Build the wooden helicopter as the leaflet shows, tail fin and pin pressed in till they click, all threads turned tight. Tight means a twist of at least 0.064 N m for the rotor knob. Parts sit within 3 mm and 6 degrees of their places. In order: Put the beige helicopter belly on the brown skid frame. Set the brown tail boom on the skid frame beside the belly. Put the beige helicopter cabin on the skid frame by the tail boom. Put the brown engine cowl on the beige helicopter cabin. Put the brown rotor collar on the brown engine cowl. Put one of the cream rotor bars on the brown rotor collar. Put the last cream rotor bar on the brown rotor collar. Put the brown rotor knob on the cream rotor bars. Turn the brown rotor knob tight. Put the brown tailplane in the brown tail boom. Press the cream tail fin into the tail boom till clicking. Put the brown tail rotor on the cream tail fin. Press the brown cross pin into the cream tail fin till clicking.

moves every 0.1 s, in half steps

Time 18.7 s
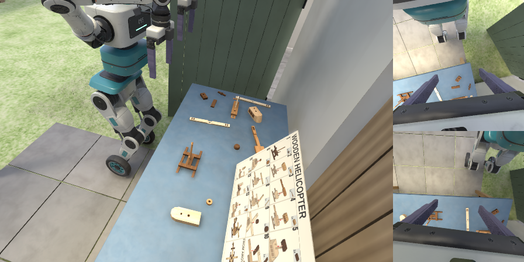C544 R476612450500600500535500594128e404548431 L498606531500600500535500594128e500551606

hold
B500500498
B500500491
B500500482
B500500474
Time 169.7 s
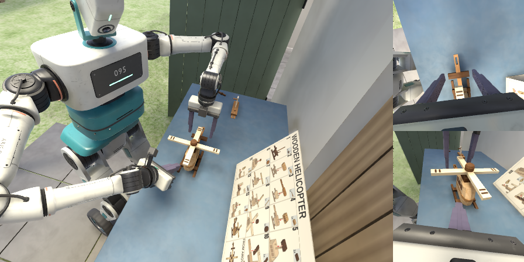C544 R501676379548559566581500441000e406614300 L523666419500600499596500472085e537596493

L506442521
L520442535
L531446550500500500493
L544460567
L555474580500500500482
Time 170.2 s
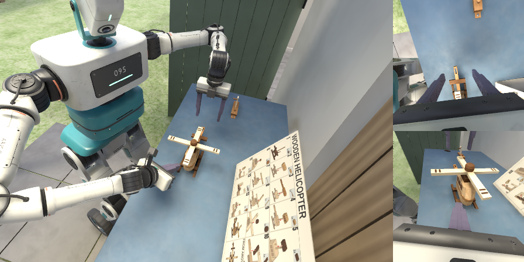C544 R501676379548558566581500441000e406614300 L532653433500600499596500472085e532592506

L559484585
L562490586502498499482
L562496586
L561500584502500499489
L561502584
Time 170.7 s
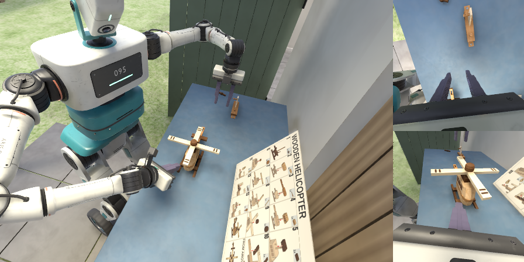C544 R501676379548559566581500441000e406614300 L549651457500600499596500473046e521595524

L562502586502498499490
L562506586
L563508583501500497492
L563510583501500497500
L560514582
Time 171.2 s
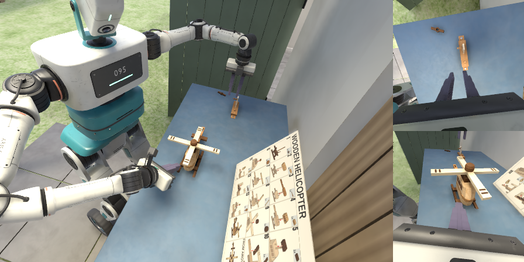C544 R501676379548559566581500441000e406614300 L566653481500600499596500474028e513597532

L560520580
L556524575
L542526557
L525526533
L511516513
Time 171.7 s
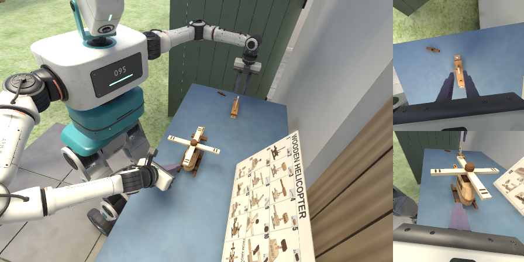C544 R501676379548559566581500441000e406614300 L577659496500600499596500474028e512598533

L503504503
hold
hold
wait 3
L500516500
L500534500
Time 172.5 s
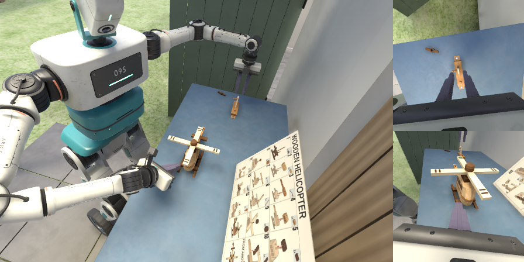C544 R501676379548559566581500441000e406614300 L577661496500600500596500474028e512598533

L500538500
L502532499
L500528500
L500522500
L500512500
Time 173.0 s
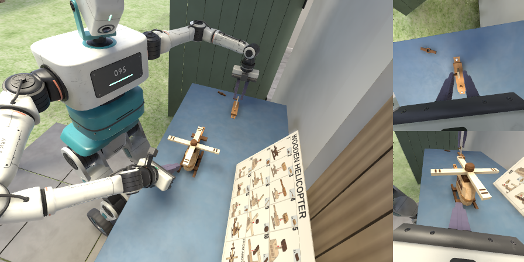C544 R501676379548559566581500441000e406614300 L577670496500600500596500474028e512599533

hold
hold
L500500500500498500472
hold
hold
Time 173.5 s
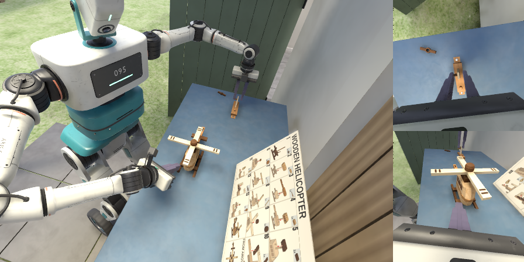C544 R501676379548559566581500441000e406614300 L577670496500600500597500474028e512599533

hold
hold
hold
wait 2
L500478500
L499454496
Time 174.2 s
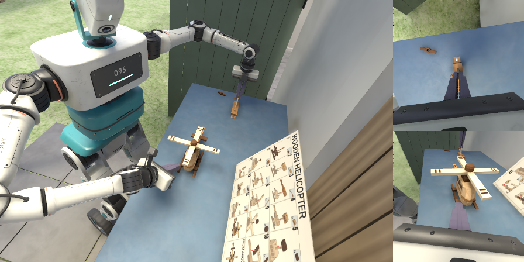C544 R501676379548559566581500441000e406614300 L577668496500600500597500474005e512599533

L487438483
L472434465500502500500
L459444447
L447458432
L442470423
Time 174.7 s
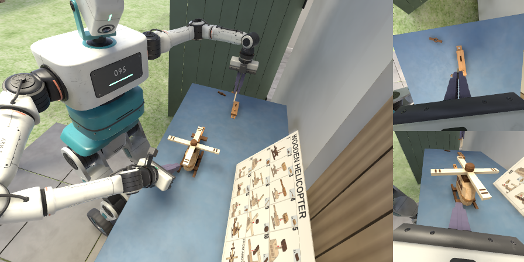C544 R501676379548559566581500441000e406614300 L569653485501600500596499474005e512598533

L439478422
L439484422
L438490420499502503500
L437494421
Re500500500 L437498421e529492470
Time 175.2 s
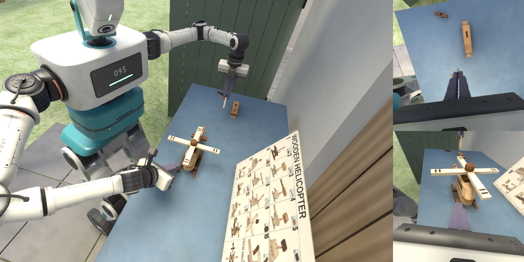C544 R501676379548559566581500441000e406614300 L552648463501600500596499473005e517597528

L438500420e533490462
L438502420e536492454
L438508420
L439512422499502503500
L443518427
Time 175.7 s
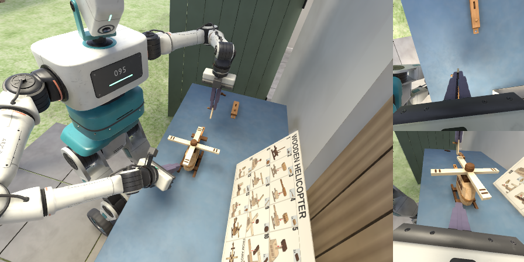C544 R501676379548559566581500441000e406614300 L534650441500600500596500472005e528595515

L450524435
L468530459
L487528481
L496518495
L500506500
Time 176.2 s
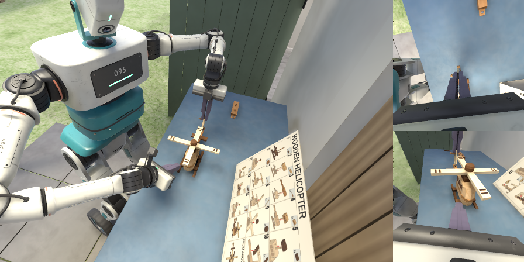C544 R501676379548559566581500441000e406614300 L527657431499600500596500472005e532597506

hold
hold
hold
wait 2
R503508503
R505516509
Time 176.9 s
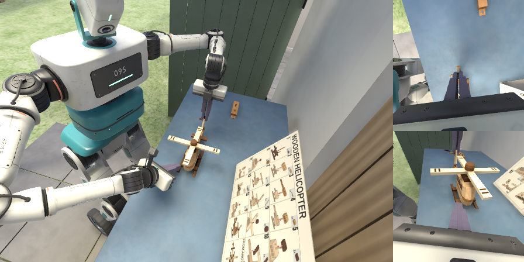C544 R501677379548559566581500441000e406614300 L527657431500600500596500472005e532597506

R505520507500502500500 L500502500
R503518503 L502504499499500498500
R503516503 L502506499
R500516500 L502506499
R496518500
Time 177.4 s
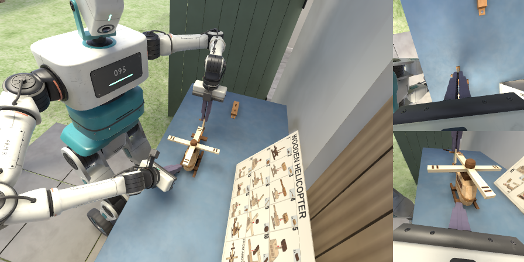C544 R502679380549557566580499440000e407616301 L527658431500600499596499472005e532598506

hold
hold
hold
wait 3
L500504500
hold
